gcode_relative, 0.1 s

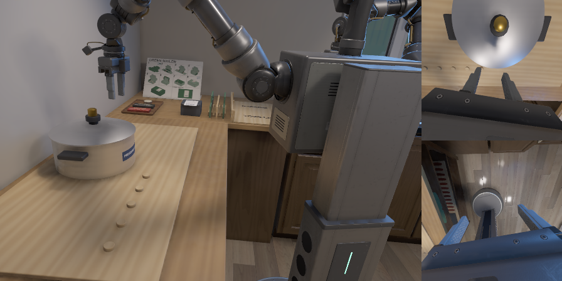R 353 -159 335, 0 0 -100, 0 -100 0, 110. L 234 682 283, 0 0 -100, 92 -39 0, 46. Base. Camera -723 521 508, 91 -16 -37, -14 -99 7

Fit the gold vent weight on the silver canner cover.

M2
